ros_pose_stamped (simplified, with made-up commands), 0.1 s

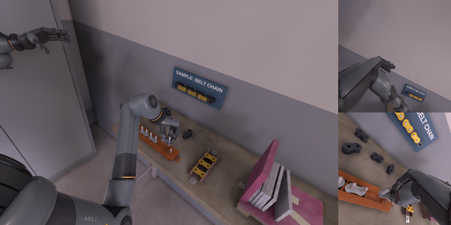R 498 -416 81, -17 -14 -98, 71 -71 -2, 0, tips 17 40 123, 24 55 125, 6 56 124, -14 42 56. L 629 126 364, -3 -98 -19, -92 10 -39, 96, tips 17 13 122, 29 -106 123, 6 -107 125, -18 -107 121. Base. Camera 33 -461 568, 80 10 -60, 20 -97 10
right_pose: {position: {x: 0.4983, y: -0.4160, z: 0.0809}, orientation: {x: 0.918, y: 0.382, z: -0.103, w: 0.032}}
right_gripper: {position: 0.0000}
right_thumb: {thumb_x: 0.0172, thumb_y: 0.0403, thumb_z: 0.1232}
right_index: {index_x: 0.0242, index_y: 0.0551, index_z: 0.1247}
right_middle: {middle_x: 0.0056, middle_y: 0.0556, middle_z: 0.1244}
right_ring: {ring_x: -0.0135, ring_y: 0.0422, ring_z: 0.0565}
left_pose: {position: {x: 0.6289, y: 0.1258, z: 0.3641}, orientation: {x: 0.414, y: -0.650, z: 0.527, w: 0.358}}
left_gripper: {position: 0.0960}
left_thumb: {thumb_x: 0.0168, thumb_y: 0.0126, thumb_z: 0.1220}
left_index: {index_x: 0.0291, index_y: -0.1060, index_z: 0.1235}
left_middle: {middle_x: 0.0056, middle_y: -0.1069, middle_z: 0.1246}
left_ring: {ring_x: -0.0180, ring_y: -0.1070, ring_z: 0.1210}
base: {forward: 0.0000, left: 0.0000, turn_left: 0.000}

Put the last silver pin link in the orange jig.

right_pose: {position: {x: 0.5009, y: -0.4060, z: 0.0598}, orientation: {x: 0.919, y: 0.379, z: -0.109, w: 0.025}}
right_thumb: {thumb_x: 0.0181, thumb_y: 0.0507, thumb_z: 0.1195}
right_index: {index_x: 0.0242, index_y: 0.0501, index_z: 0.1230}
right_middle: {middle_x: 0.0056, middle_y: 0.0505, middle_z: 0.1222}
right_ring: {ring_x: -0.0133, ring_y: 0.0415, ring_z: 0.0569}
left_pose: {position: {x: 0.6280, y: 0.1257, z: 0.3647}, orientation: {x: 0.414, y: -0.650, z: 0.527, w: 0.357}}
base: {forward: 0.0001, left: 0.0000, turn_left: 0.000}
